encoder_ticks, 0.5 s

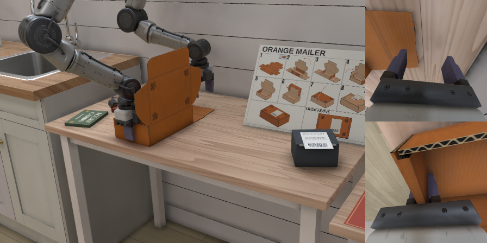R joints -35 30 -37 100 -2 -55 71, 36 -221 805, 0 0 -100, 40 92 0, 12. L joints -26 2 -15 101 -8 -76 -18, 205 159 844, 2 4 -100, 57 82 4, 74. Torso joints 618. Base. Camera 572 -1533 1395, -24 90 -36, 97 24 -6
1647,2391,1623,3188,2031,1422,2855,12,1758,2073,1873,3200,1962,1186,1846,74,618,0,0,2048

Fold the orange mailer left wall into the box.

1652,2387,1622,3178,2031,1423,2854,12,1793,2063,1936,3096,1983,1259,1904,74,618,0,0,2048
